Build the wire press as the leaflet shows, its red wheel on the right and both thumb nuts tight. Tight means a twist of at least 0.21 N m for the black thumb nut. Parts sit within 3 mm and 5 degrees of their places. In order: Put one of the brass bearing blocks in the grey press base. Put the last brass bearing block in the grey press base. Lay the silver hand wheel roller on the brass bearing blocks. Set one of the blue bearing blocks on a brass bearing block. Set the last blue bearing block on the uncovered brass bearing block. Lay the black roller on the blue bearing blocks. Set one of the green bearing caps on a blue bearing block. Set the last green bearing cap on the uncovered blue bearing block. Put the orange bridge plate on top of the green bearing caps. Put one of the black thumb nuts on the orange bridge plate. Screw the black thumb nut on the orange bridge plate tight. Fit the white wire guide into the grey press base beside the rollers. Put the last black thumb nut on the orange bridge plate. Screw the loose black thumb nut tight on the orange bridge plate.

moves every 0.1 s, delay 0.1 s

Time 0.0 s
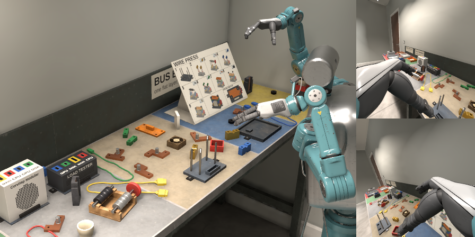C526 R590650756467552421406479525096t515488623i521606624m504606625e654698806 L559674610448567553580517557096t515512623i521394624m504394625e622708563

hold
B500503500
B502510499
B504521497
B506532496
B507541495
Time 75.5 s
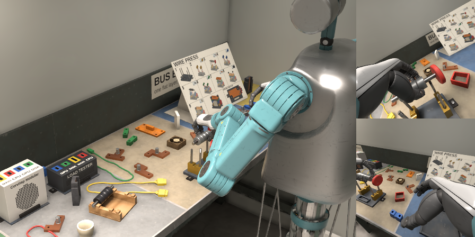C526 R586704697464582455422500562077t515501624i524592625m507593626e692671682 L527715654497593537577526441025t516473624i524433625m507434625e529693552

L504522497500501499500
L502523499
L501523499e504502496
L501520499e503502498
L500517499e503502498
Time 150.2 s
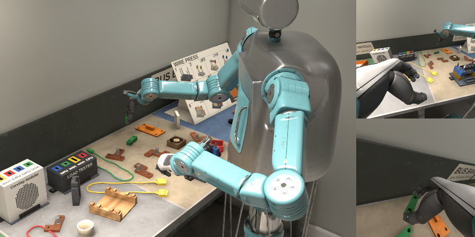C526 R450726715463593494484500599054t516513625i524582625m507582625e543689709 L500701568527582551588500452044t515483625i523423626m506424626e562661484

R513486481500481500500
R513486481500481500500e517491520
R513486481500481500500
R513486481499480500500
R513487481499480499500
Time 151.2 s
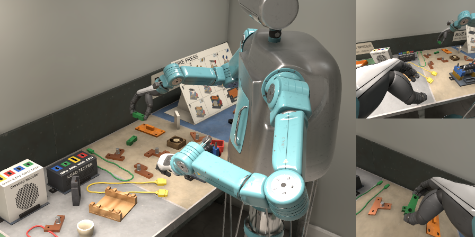C526 R464711694475593472425499566054t514512624i524581625m507582625e558680726 L500701568527582551588500452044t515483625i523423626m506424626e562661484

R513488480499481499500
R513488480500481500500
R513489480500481500500
R513489480500481500500
R513489479499480500500
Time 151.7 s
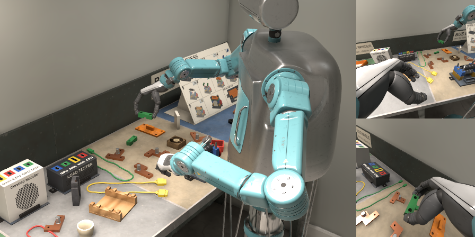C526 R471705683486593466407499537054t514512624i524581625m507582625e560673732 L500701568527582551588500452044t515483625i523423626m506424626e562661484

R513489479499480500500
R513489479500481499500
R513490479500481499500
R513490478500481500500
R513491478499481500500
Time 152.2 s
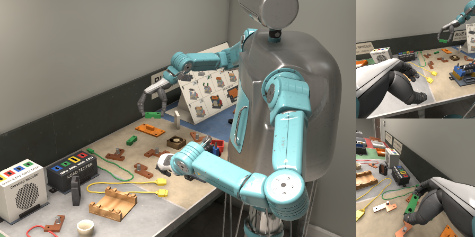C526 R478699672499593463400500503054t514512624i524581625m507582625e559666736 L500701568527582551588500452044t515483625i523423626m506424626e562661484

R513491478499481500500
R513491478500481500500
R514492478500481500500
R514493478500481500500
R513493480500483500500
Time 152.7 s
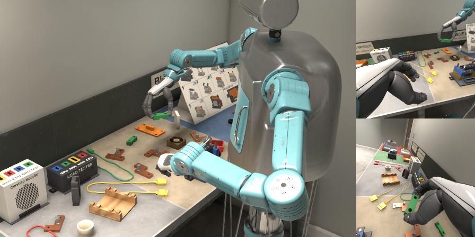C526 R486695660511593465405500469054t514512624i524581625m507582625e554665736 L500701568527582551588500452044t515483625i523423626m506424626e562661484

R510494483500486500500
R507496488499490499500
R504498493499494499500
R502500497500497500500
hold
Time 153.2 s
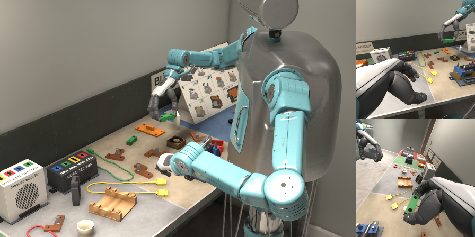C526 R491692653519593468414500449054t514512624i524581625m507582625e549666734 L500701568527582551588500452044t515483625i523423626m506424626e562661484

Rt504527495m499486497
hold
B500500499
B498497492
B496492479
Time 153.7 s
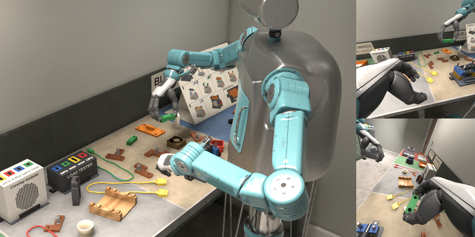C526 R491693653519593468415500448054t516512624i524581625m506581625e549666734 L500701568528582551588500452044t515483625i523423626m506424626e562661484

B493486465
Rt501528495 B491481452
B488477441
B487475433
B486473429
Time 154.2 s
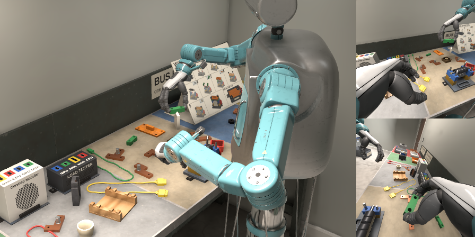C526 R502693673514593466408500461054t516512624i524581625m506581625e571666745 L499701588535582546580500440044t515483625i523423626m506424626e548661496

B485473428
B485473430
B487475434
Rt500528495 B489478442
B491482453
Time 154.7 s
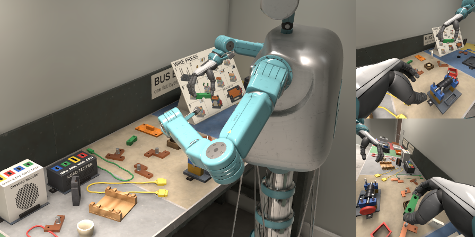C526 R530692707505593463401500487054t516512624i524581625m506581625e615666757 L504701626546582535561500421044t515483625i523423626m506424626e527661523

B493487467
B496493481
B499497491
B501496489
B501490477
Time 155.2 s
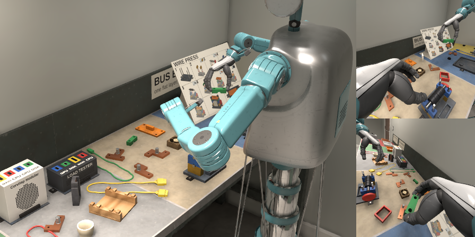C526 R544692718500593463400500498054t514512624i524581625m506581625e635666759 L510701640549582530552500415044t515483625i523423626m506424626e520661536

B501484462
B501478449
B501474439
B501471432
B501469428
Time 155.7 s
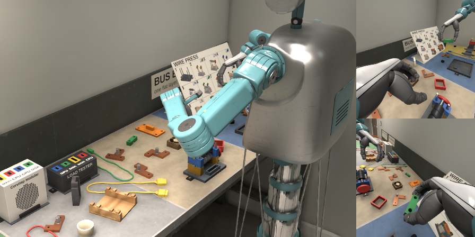C526 R561693734495593463401500513054t514512624i524581625m506581625e657666761 L515701663553582522538500408044t515483625i523423626m506424626e510661558

B501469428
B501470430
B501473436
B501477444
B500481455
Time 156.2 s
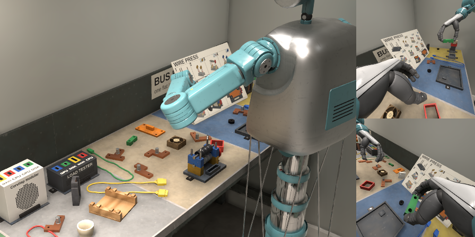C526 R597693756485593466408500539054t514512624i524581625m506581625e696666755 L534701699557582507512500401044t515483625i523423626m506424626e501661599

B500487468
B500493483
hold
hold
hold
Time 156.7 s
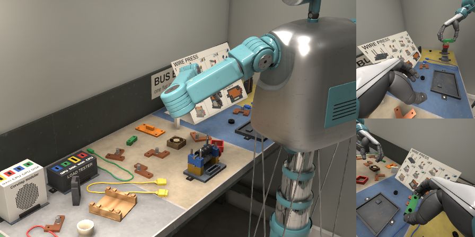C526 R612693761482593467413500548054t514512624i524581625m506581625e711666750 L543701711558582501502500400044t515483625i523423626m506424626e500661615

hold
hold
L498500500500498500500t500503500i500497500m500496500
L495501499500496500500t500509500i500491500m500490500
L490501498500492501500t500514500i500486500m500485500
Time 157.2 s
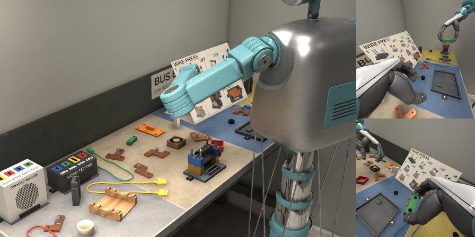C526 R612693761482593467412500548054t514512624i524581625m506581625e711666750 L543701711558582502503500400045t515483625i523423626m506423626e500661615

L486502497500487501500t500513500i500488500m500488500
L482503496500484501500
L480503495500482502500
Rt503528495i499487499 L479503495499481502500
L480504496499480502500
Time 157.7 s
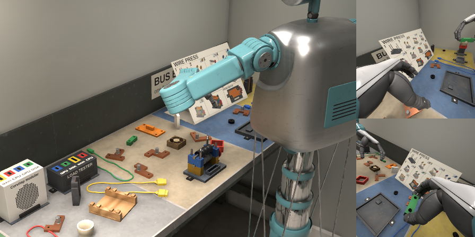C526 R612693761482593467412500548054t514512624i524581625m506581625e711666750 L535702710554583515526500403075t515499625i523408626m506408626e500654608

L479504496499480501500
L479505496500480501500
L479505496499481502500
L480505497499481502500
L479505497499480501500
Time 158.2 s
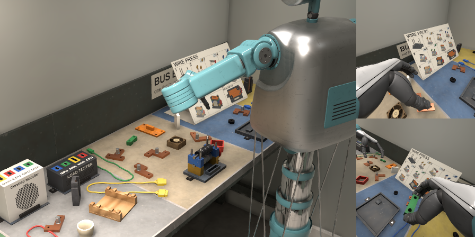C526 R612693761482593467412500548054t515512624i524581625m506581625e711666750 L524705708544584531558500418076t515499625i523408626m506408626e502652602

L479506496499480501500
L480506496499480501500
L480506497498481502500
L480507497498481501500
L480507497498480501500
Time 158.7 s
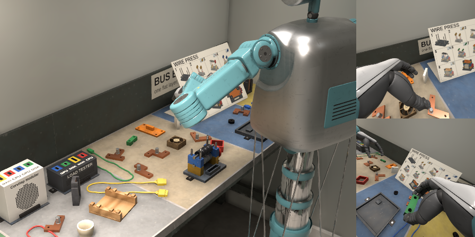C526 R612693761482593467412500548054t515512624i524581625m506581625e711666750 L512708707529586542582500443076t515499625i523408626m506408626e510663599

L480507497498480501500
L481507497498481501500
L481507497498481501500
L481507497498481501500
L480507498499481501500
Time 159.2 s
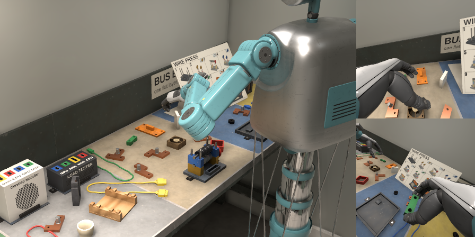C526 R612693761482593467412500548054t515512624i524581625m506581625e711666750 L501711705512588546597499475076t515499625i523408626m506408626e517675603

L480508498499480501500
L481509498498480500500
L481508498498481500500e505515521
L480508498498481500500e504513521
L481509498498481500500e505513523
